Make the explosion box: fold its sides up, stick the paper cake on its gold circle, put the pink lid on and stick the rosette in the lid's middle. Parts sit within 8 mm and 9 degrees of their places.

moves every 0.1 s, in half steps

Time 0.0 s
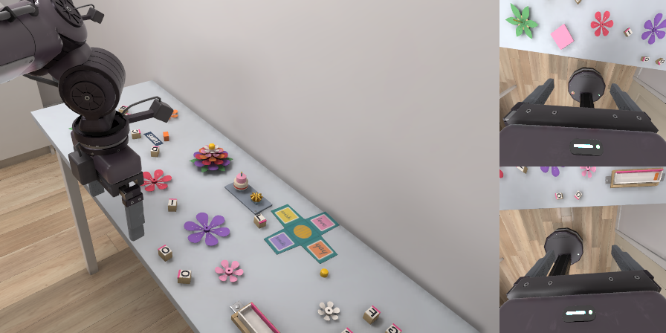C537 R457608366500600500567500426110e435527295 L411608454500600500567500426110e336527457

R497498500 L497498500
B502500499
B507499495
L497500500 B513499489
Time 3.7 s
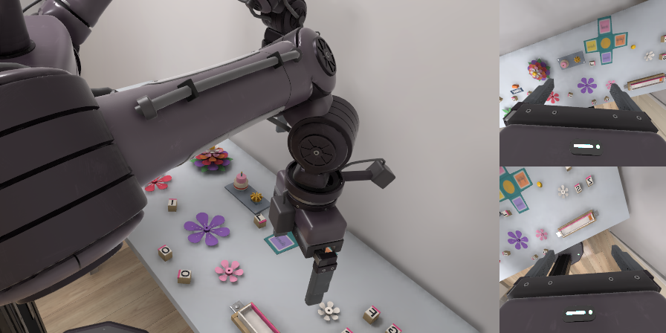C537 R524608345500600500528500404110e473527289 L520608444500600500529500404110e453527478

R499492492506506499500
R500492490508508499500e488506486
R502492487510510497500e483506483
R502488487511512498500e482512477
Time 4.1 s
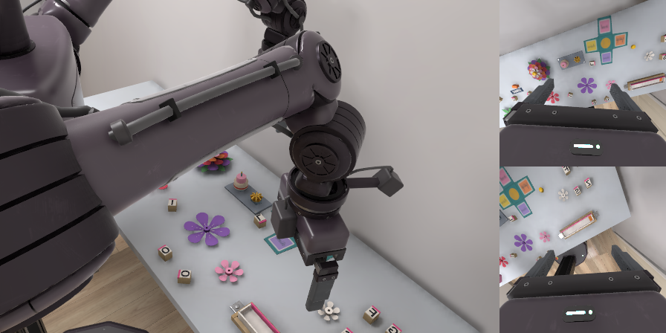C537 R525607342502600506523506403110e470529285 L520607444500600500529500404110e453527478

R500488486514514498500e481518474
R500490486516514499500e478524469
R499490487518514498500e479530468
R500492490521514498500e477534467
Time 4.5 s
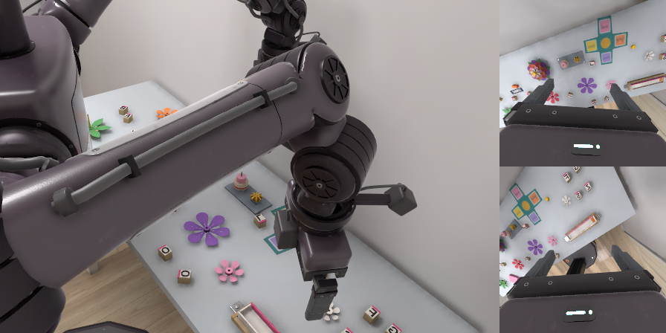C537 R525604339504598518512518402110e464535278 L520608444500600500529500404110e453527478

R499492494523514499500e477538467
R497494500526512501500e482546467
R497494508528512503500e486552468
R497494515529510501500e489558470
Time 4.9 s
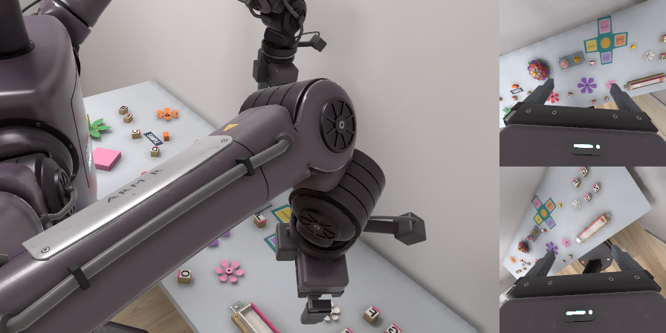C537 R526603339506593537503537407110e460546270 L520607444500600500529500404110e453527478

R495496524530506502500e494564474
R496496534532502503500e502566480
R496494544531500505500e512566484
R492492553531498505500
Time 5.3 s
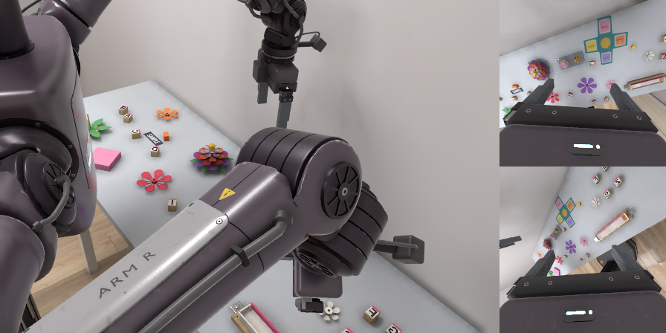C537 R526603344505583555499555417110e460561265 L520607444500600500529500404110e453527478

R489494561530494507500e530572499
R487498570527490507500e540570506
R484502577524488507500e550570513
R481506582520486510500e557566524
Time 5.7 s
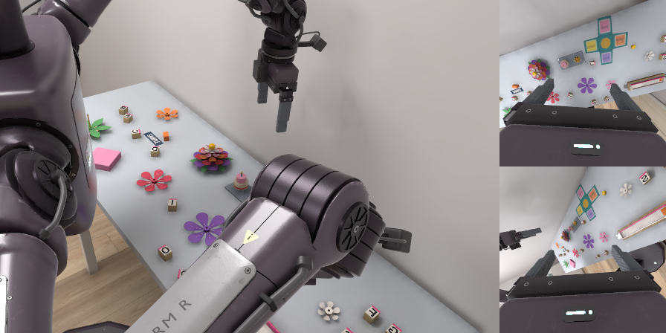C537 R524602361496568573500573432110e467576266 L520607444500600500529500404110e453527478

R476510589513482509500e566552535
R470514594507480507500e575542544
R464518595503478507500e579530551
R458522593497478505500e581516558
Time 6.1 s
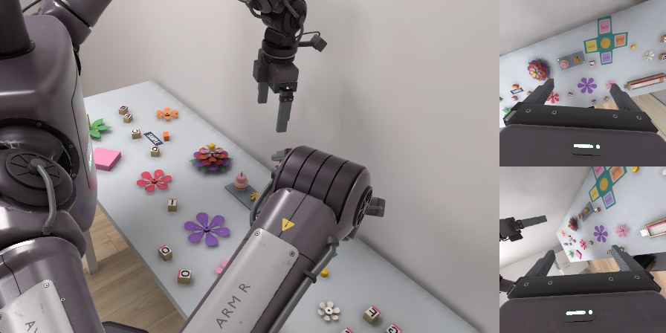C537 R518606381480562576505578438110e483585275 L520607444500600500529500404110e453527478

R454522588489476502500e577500565
R450524580487476498500e573490567
R449528572483476496500e566478569
R450532560479478492500e560464570
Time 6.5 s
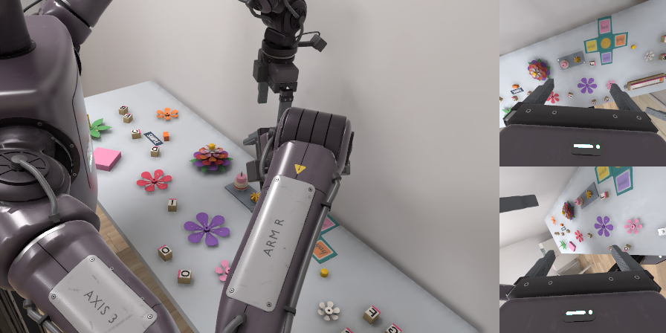C537 R508611399468569565517571432110e498583289 L520607444500600500529500404110e453527478

R456534547477480488500e552454569
R463536535473482486500e544448569
R471538523473482483500e535446572
R479540512471484482500e528442564
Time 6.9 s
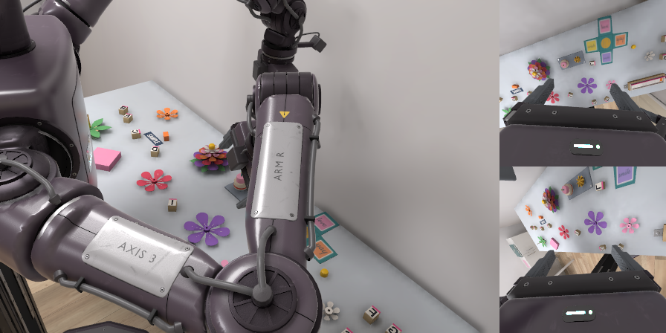C537 R500620407467583544534554423110e508572304 L520608444500600500529500404110e453527478

R488536503472488480500e519442563
R496534495474492479500e511444557
R505530489474492479500e506444553
R512526484475494480500e501446550
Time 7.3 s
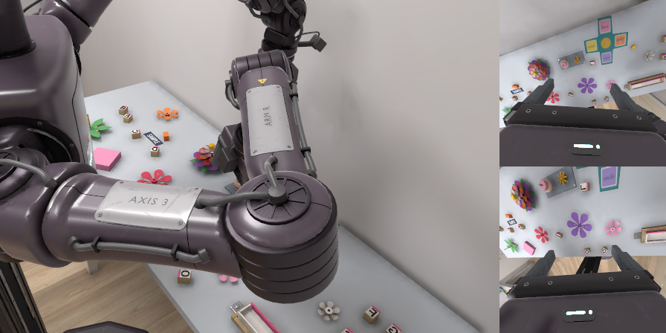C537 R500627407477594526546534418110e510559316 L520608445500600500529500404110e453527478

R517522480478496479500e496450544
R518518478480496480500e493454537
R517512480483498483500e493464534
R517508483486498485500e493470527
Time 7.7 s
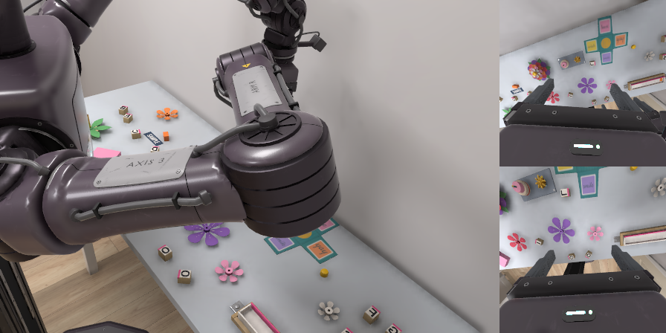C537 R504632402490599509552513416110e509549324 L520608445500600500529500404110e453527478

R516506484488498486500e494476523
R512502487490500490500e496482517
R507500490495500494500e496488512
R503500495497500498500
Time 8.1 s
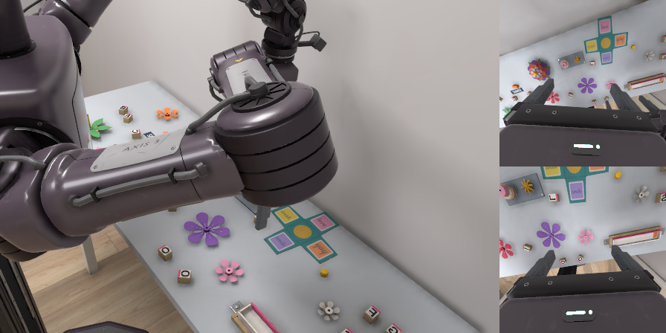C537 R507633399499600501553501415110e508545327 L520607445500600500529500404110e453527478

R500500497498500499500
hold
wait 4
R496498499
hold
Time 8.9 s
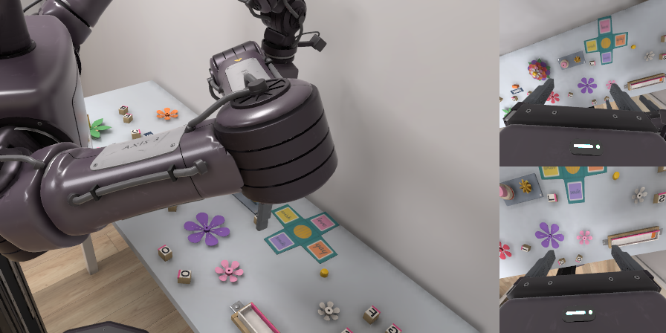C537 R507633399500600500553500415110e508544328 L520608445500600500529500404110e453527478

hold
R515522513500500500460e504502522 L505530496493518495460
R535550530500500500460e510514541 L513564495489538492460
R550574543500500500460e516534556 L518594498485552487460
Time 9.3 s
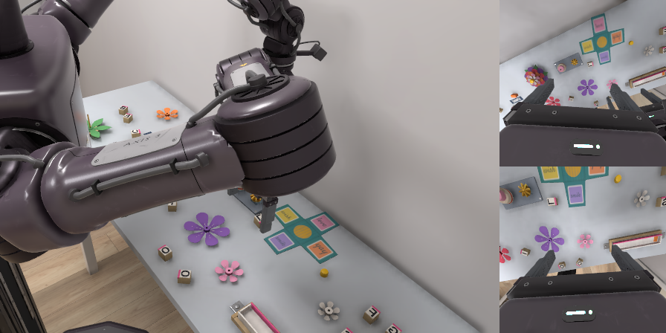C537 R511638402500600500553500415110e509545332 L522614444502600496515496401105e454531482

R557588548e518548567 L523608495482562480460
R553598546501500498460 L523612492483566476460
R544600539 L521610491484566474460
R531584525 L523610489487564471471e516580536
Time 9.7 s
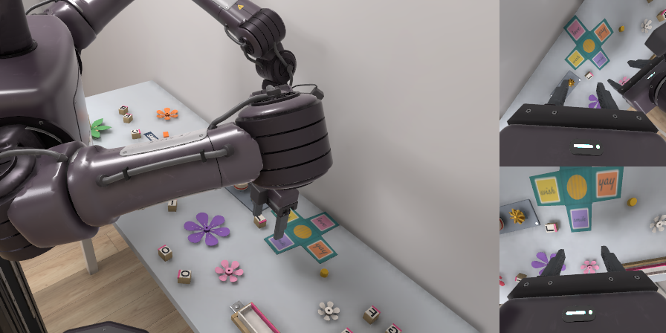C537 R523659412499600500553500415066e512557345 L527639443512597480467485407047e456543491

R520562514 L527610490489564467500e517594534
R508532506 L531608490490564466500e520600524
L533604492493560465500e517594514
L527584493495548469500e514570505
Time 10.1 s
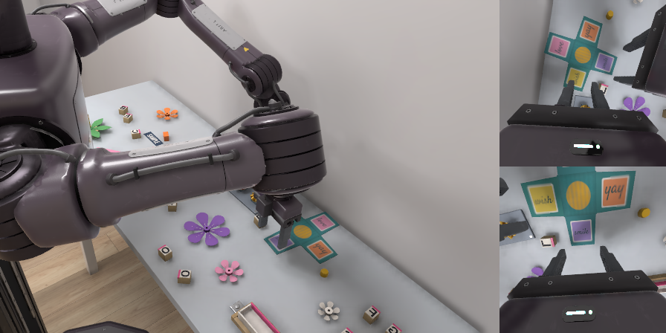C537 R526668414500600500553500415066e513563349 L533660441520592466429490430033e459563497

L521558495496532475500e510554500
R498498499 L512528497498518486500e507532497
hold
L500498497501500498500
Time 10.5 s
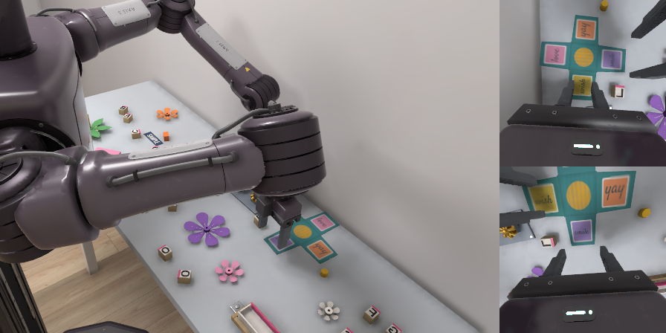C537 R526668414500600500553500415066e513563349 L537671440525587459415500447033e460570497

hold
hold
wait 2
R500498497
L497496498
